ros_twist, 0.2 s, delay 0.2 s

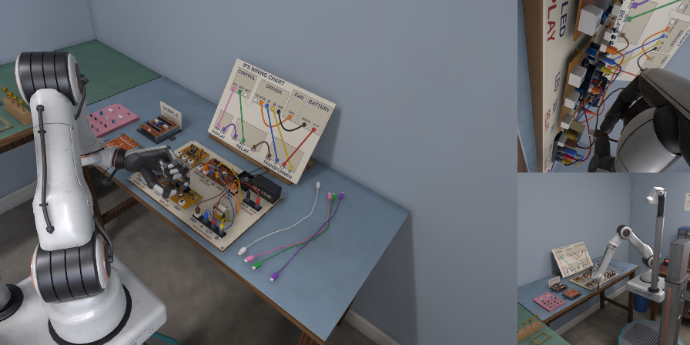R 460 148 904, 3 -96 -28, 100 2 2, 0, tips 25 51 154, 26 80 157, 9 64 89, -14 61 79, -31 60 72. Base. Camera -66 -474 1719, 62 42 -66, 63 -77 11

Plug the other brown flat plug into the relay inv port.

twist: {linear: {x: 0.004, y: 0.004, z: -0.084}, angular: {x: 0.04, y: -0.22, z: 0.00}}
gripper: {position: 0.000}
thumb: {thumb_x: 0.000, thumb_y: 0.000, thumb_z: 0.000}
index: {index_x: 0.000, index_y: 0.000, index_z: 0.000}
middle: {middle_x: 0.000, middle_y: 0.000, middle_z: 0.000}
ring: {ring_x: 0.000, ring_y: 0.000, ring_z: 0.000}
little: {little_x: 0.000, little_y: 0.000, little_z: 0.000}
cmd_vel: {linear: {x: 0.000, y: 0.000}, angular: {z: 0.00}}
